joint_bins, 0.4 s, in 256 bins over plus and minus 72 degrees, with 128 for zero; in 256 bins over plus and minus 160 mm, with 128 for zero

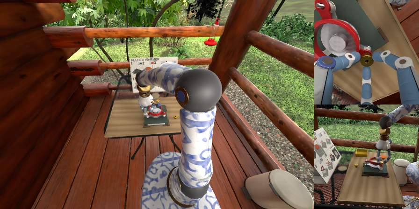R joints -3 15 17 105 -5 60 -84, 462 122 846, 0 0 -100, -27 96 0, 26, tips 0 -22 146, 18 11 146, -18 11 146. Torso joints 353. Camera 19 137 1377, 67 -12 -73, -18 -98 0

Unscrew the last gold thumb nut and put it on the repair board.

117 127 115 128 133 128 215 53 128 128 128 130 129 128 127 129 128 128
